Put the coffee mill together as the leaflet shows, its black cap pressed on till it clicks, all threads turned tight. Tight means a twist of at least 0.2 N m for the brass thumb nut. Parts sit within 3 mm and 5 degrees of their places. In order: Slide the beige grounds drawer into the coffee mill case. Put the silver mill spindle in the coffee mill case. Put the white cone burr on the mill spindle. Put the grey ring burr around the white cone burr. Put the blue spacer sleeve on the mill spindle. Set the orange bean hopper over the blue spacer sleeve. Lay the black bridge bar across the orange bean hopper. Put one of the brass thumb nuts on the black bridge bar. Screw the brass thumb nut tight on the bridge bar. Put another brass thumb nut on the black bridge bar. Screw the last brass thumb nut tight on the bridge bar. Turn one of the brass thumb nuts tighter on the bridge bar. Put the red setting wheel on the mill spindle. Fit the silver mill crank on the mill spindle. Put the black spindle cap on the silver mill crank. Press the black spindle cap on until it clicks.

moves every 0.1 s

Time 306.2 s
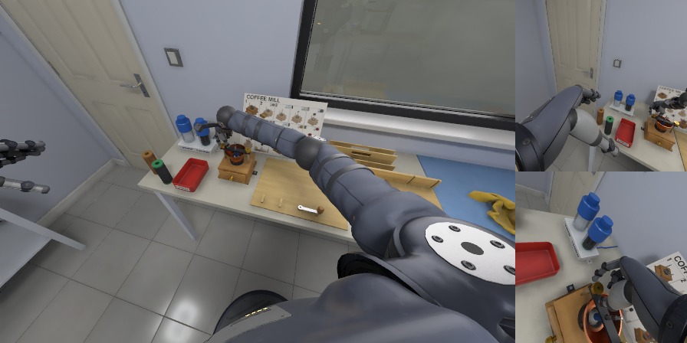C549 R461629404501600500461501592006t499532624i532563625m506544575r490541567l479539560e537580335 L383568313553565554550528418096t515512623i521394624m504394625r487393622l472396602e377595205 E476549

Rt510513499i493487497
Rt511508500
Ri494492497
Rt510506499i494492497
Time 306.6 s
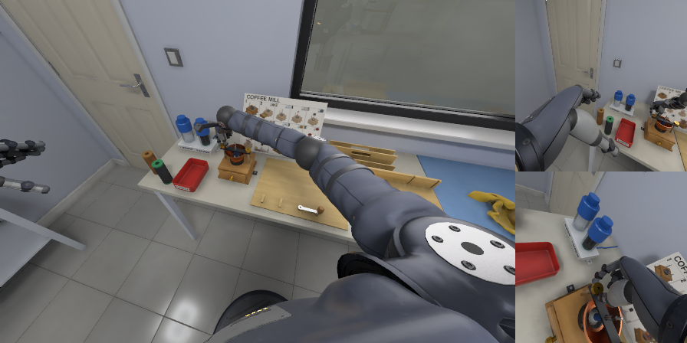C549 R461629404501600500461501592000t503536624i528560625m506544575r490541567l479539560e537580335 L383568313553565554550528418096t515512623i521394624m504394625r487393622l472396602e377595205 E476549

Rt511506498i493492496
Rt512507497i493492496
Rt513507497i493492496
Rt514508497i494491497
